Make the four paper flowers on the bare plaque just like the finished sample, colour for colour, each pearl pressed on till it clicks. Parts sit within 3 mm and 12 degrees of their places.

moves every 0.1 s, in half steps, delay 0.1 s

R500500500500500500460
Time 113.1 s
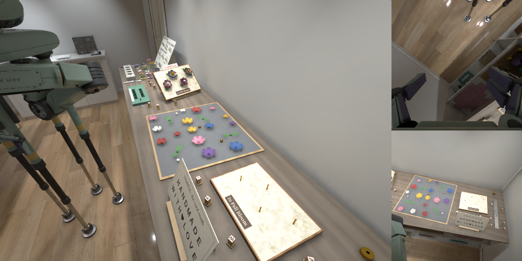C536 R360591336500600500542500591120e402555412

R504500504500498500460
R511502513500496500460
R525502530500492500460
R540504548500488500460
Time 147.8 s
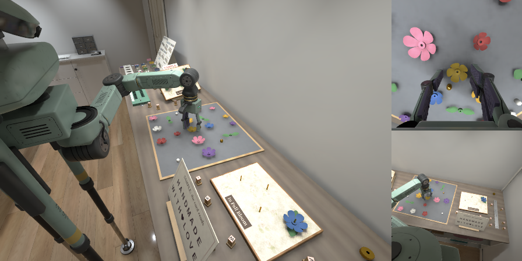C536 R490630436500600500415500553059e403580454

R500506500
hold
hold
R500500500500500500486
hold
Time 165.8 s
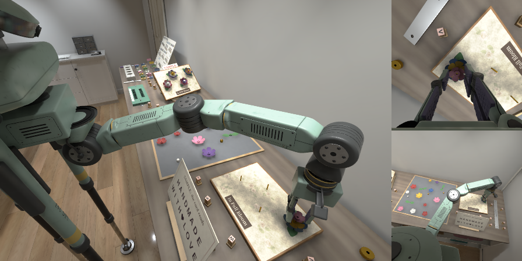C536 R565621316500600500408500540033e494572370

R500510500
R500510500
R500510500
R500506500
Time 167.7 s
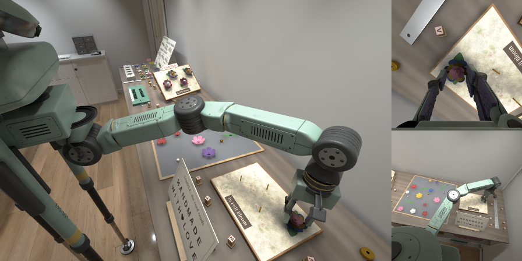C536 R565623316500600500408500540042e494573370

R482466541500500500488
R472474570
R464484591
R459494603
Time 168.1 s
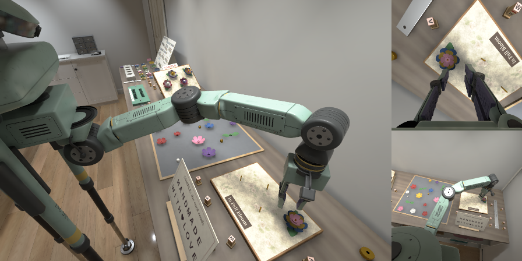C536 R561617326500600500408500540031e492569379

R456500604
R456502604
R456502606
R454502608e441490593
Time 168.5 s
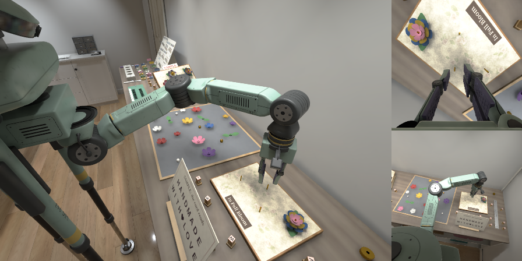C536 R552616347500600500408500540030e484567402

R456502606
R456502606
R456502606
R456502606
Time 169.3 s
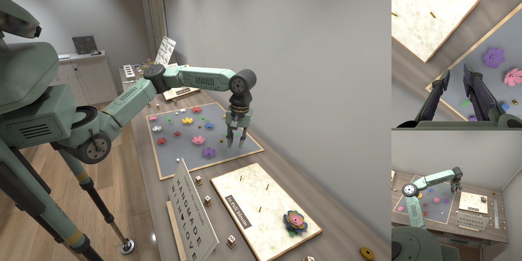C536 R534617391500600500408500540030e458567434

R459510601
R464520585
R472528564
R485532537
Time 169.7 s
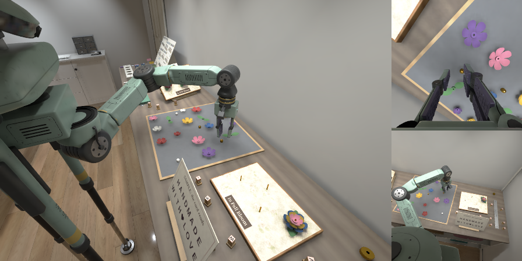C536 R526620410500600500408500540030e444569443

R495526516
R500514502
hold
R500500500
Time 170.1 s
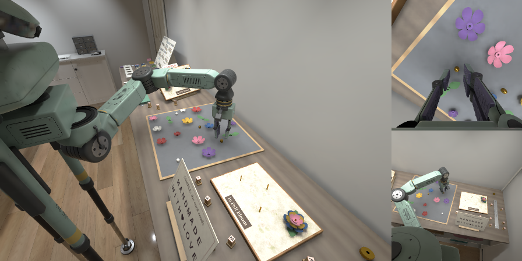C536 R525624413500600500408500540030e441572445

hold
R500502500
R500510500
R500520500
R500528500
R500528500
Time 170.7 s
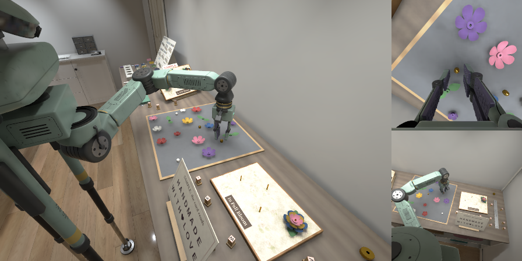C536 R525627413500600500408500540030e441573445

R500522500
R500514500
hold
hold
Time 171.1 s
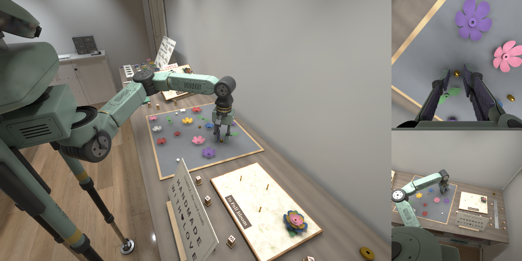C536 R525631413500600500408500540030e441575446

hold
R500500500500498498470
hold
R500500500500500500500
hold
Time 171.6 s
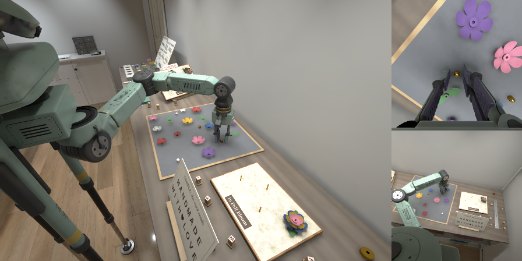C536 R525631413500600500408500539026e441575446

hold
hold
hold
hold
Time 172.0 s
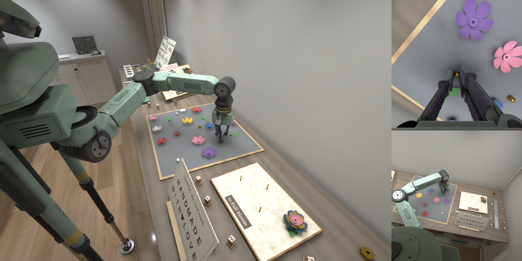C536 R525631413500600500408500539012e441575446

R500494500
R500486500
R500474500
R500468500
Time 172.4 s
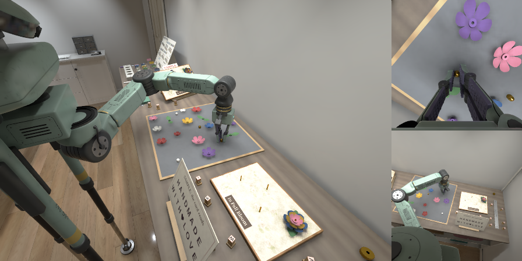C536 R525630413500600500408500539011e441574446

R500468500
R500472500
R500482500
R500492500
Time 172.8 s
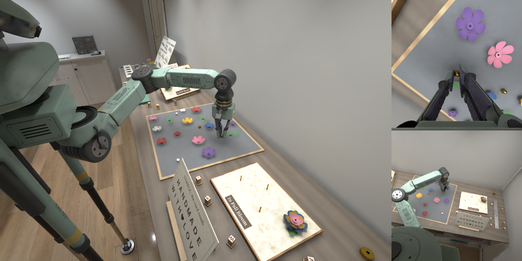C536 R525624413500600500408500539011e441571445

hold
hold
hold
R505496490
R510492477
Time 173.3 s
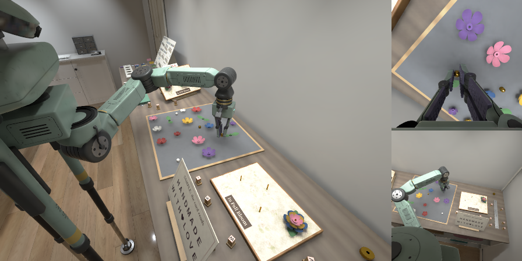C536 R525622413500600500408500539011e441571445

R520484452
R528478430
R538474411
R544476396
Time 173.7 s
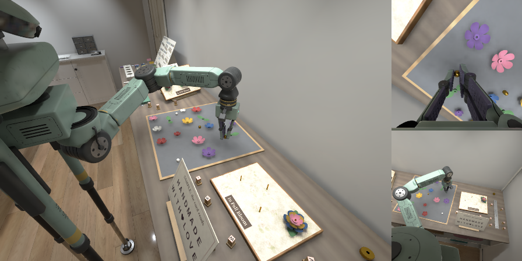C536 R528620404500600500408500539011e447569441

R546484390
R546492390
R546496390
R546498390
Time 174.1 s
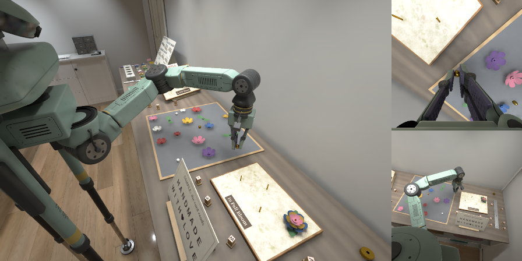C536 R538616382499600500408499539011e462566430

R546500390
R546500390
R546500388
R546500390
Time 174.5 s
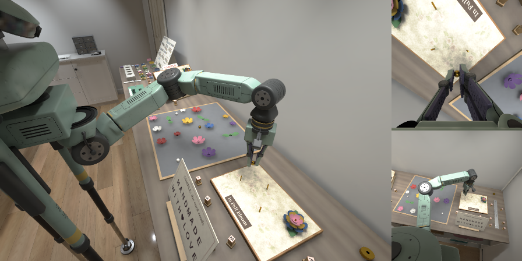C536 R547616359499600500408499539011e477566414

R546500388
R546500392
R546502394
R543504401
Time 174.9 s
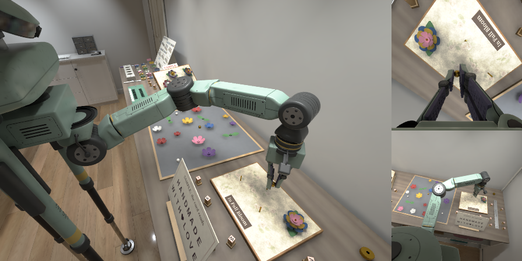C536 R557616336499600500408499539011e488567393

R536508415
R528512434
R518516459
R510516479
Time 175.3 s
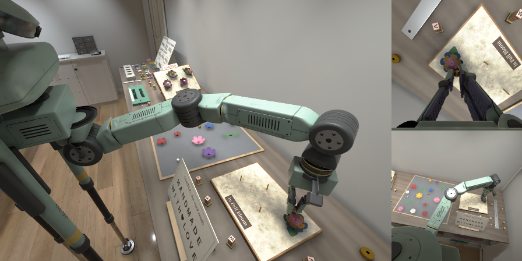C536 R564617319499600500408499539011e493570372

R505510494
hold
R500500500
hold
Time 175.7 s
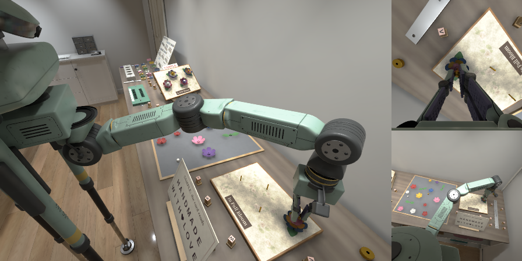C536 R565619316500600500408500539011e494571369

R500502500
R500508500
R500514500
R500514500
R500510500
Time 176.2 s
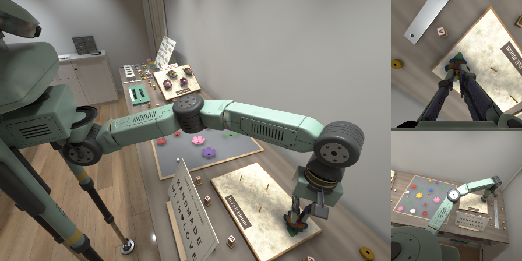C536 R565621316500600500408500539011e494572370

R500508500
R500508500
R500514500
R500522500
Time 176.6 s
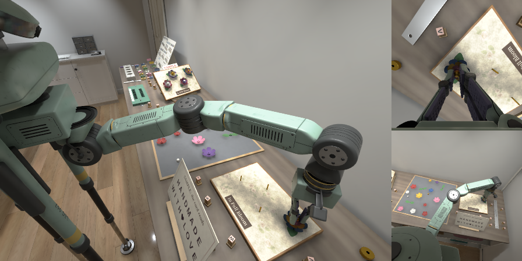C536 R565622316500600500408500539011e494573370

R502524500
R502526500
R502528500
hold
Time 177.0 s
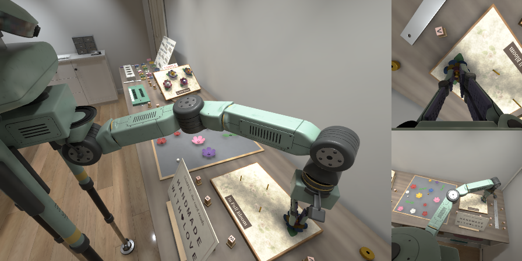C536 R565623316501600500408501539011e494574371

hold
R502514502
R502500500
R502498500
hold
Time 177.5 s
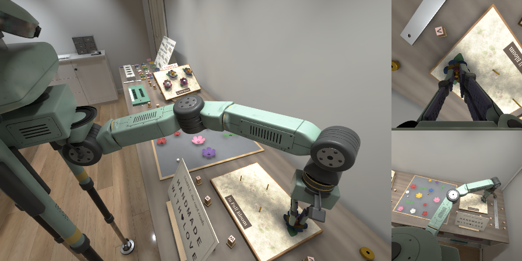C536 R565623316500600500408500539011e494573371

hold
R502496500500500500511
hold
hold
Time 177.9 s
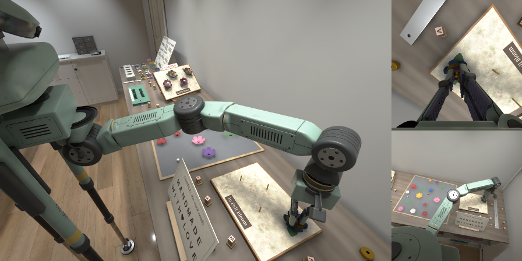C536 R565623316500600500408500539012e494573370

hold
hold
R500502500
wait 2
R500488502
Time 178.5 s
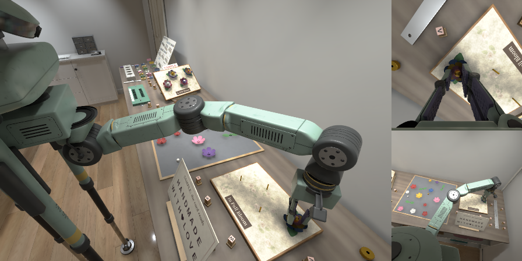C536 R565623316500600500408500539022e494573370

R497476506500500500518
R490466523500496500500
R480464546500492500500
R471474578500484500500
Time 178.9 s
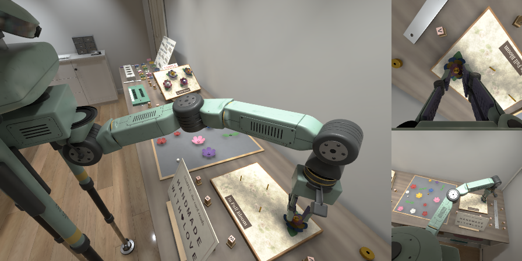C536 R564619317500600500408500538028e493571372

R461488597500478500500
R456496608500474500500
R454500610500474502500
R454502608500474502500e449484602
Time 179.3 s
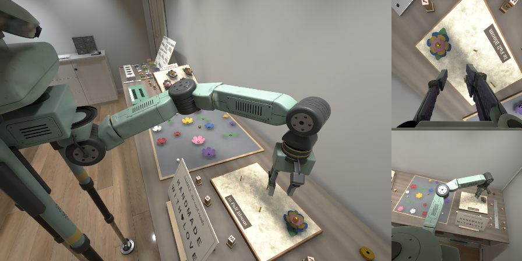C536 R557615336501600500403501525040e488567393

R454504612500474502500e443484597
R454502612500474502500
R454502610500472502500
R456502610500472502500
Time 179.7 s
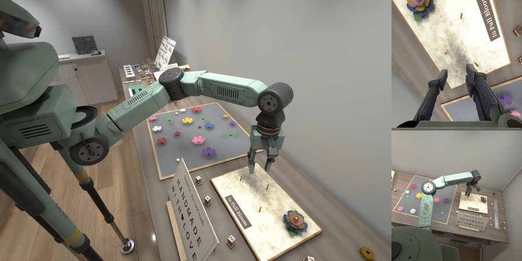C536 R548616358501600500400501507040e476564413

R456502610500474502500
R456502610500474502500
R454502610500474502500
R454502608500474500500
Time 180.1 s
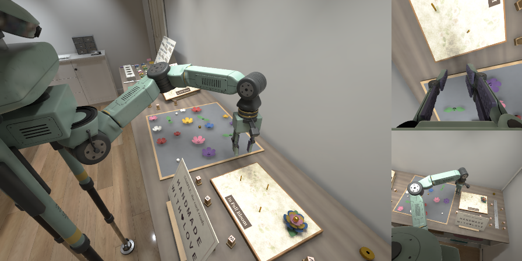C536 R538616381500600500401500488040e462563429

R454502608502474500500
R456502608502474502500
R456502608500474502500
R454504612500472502500
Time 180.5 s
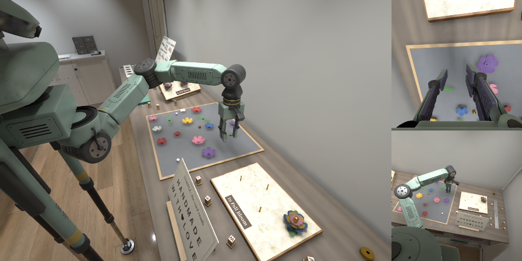C536 R529616403501600500405501470040e446563439

R454502610500474500500
R456502608500474500500
R456502610500474500500
R454502612502472502500
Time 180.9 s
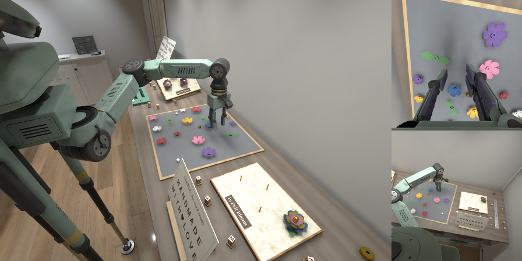C536 R520617426501600499412500452040e431564446

R456502608502474502500
R456504608502474500500
R456508606500474500500
R462518591500476500500
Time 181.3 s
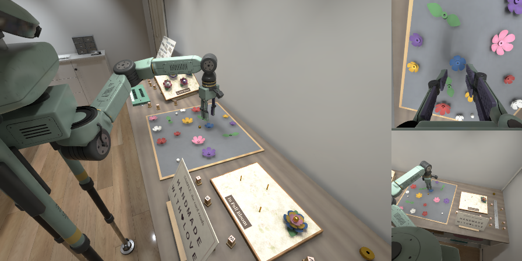C536 R511618449500600500423500436040e420565449

R472530570500482500500
R484534541502488500500
R492528517
hold
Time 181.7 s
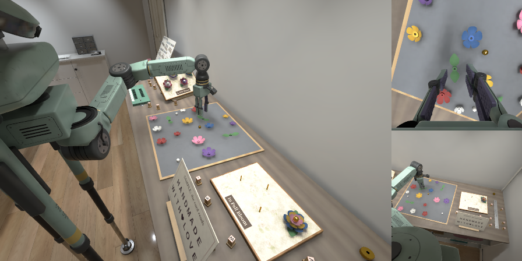C536 R504623464500600499432500426040e415568451

R500506500
hold
hold
R500510500
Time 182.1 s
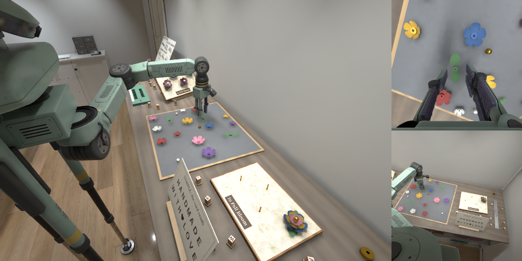C536 R504625464500600500433500426040e415569451

R500522500500498500500
R500532500
R500532500
R502524500
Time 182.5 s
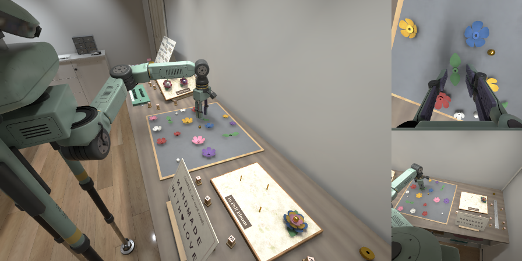C536 R504628464500600500433500426040e414571452

R500516500
hold
hold
R500502500500500500477
